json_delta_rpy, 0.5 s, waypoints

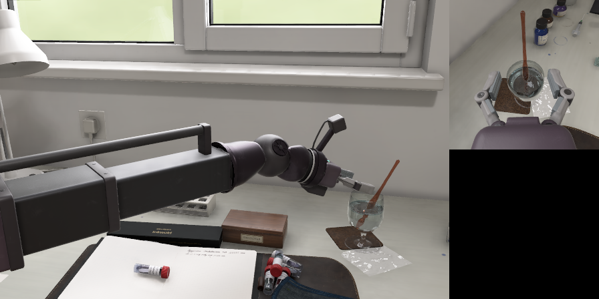R 977 13 137, 90 -22 -37, -24 -97 -1, 59. Camera 360 -555 459, 47 83 -30, 87 -50 -1

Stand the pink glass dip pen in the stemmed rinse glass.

{"arm": {"position": {"x": -70.9, "y": 17.5, "z": 12.3}, "rotation": {"roll": -1.0, "pitch": -3.8, "yaw": 0.0}, "grip": 1.00}}
